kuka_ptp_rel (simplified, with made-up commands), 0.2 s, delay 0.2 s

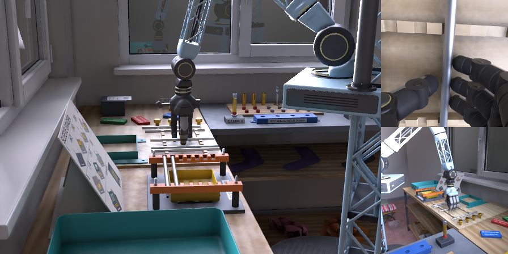R joints -9 43 3 122 -24 15 94, 590 90 37, 3 -6 -100, 50 -86 6, 15, tips 0 -20 176, 30 19 178, 0 18 178, -30 18 178. Torso joints 513. Base. Camera -197 1828 627, 38 -88 -28, -92 -40 0

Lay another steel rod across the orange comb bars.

GRIP(7.6)
SET_thumb({thumb_x 0.0, thumb_y 3.8, thumb_z -0.2})
SET_index({index_x 0.0, index_y -4.2, index_z 0.1})
SET_middle({middle_x 0.0, middle_y -4.0, middle_z 0.1})
SET_ring({ring_x 0.0, ring_y -4.9, ring_z 0.1})
